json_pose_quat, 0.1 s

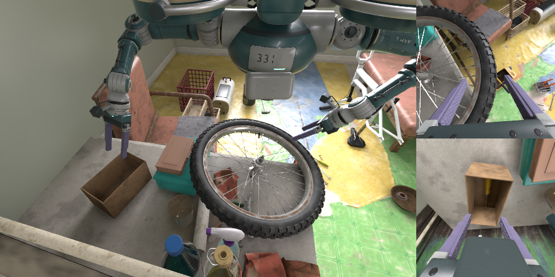R 342 -465 192, 43 -14 -89, 29 96 -1, 61. L 54 172 116, -23 -57 -79, -86 49 -11, 80. Camera 740 -37 718, -69 -18 -70, -22 98 -4
{"right": {"position": [0.342, -0.465, 0.192], "rotation": [0.229, 0.143, 0.962, -0.037], "gripper": 0.061}, "left": {"position": [0.054, 0.172, 0.116], "rotation": [0.253, 0.460, -0.826, 0.205], "gripper": 0.080}}

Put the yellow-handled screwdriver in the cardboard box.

{"right": {"position": [0.340, -0.465, 0.200], "rotation": [0.228, 0.143, 0.963, -0.036], "gripper": 0.080}, "left": {"position": [0.055, 0.172, 0.116]}}
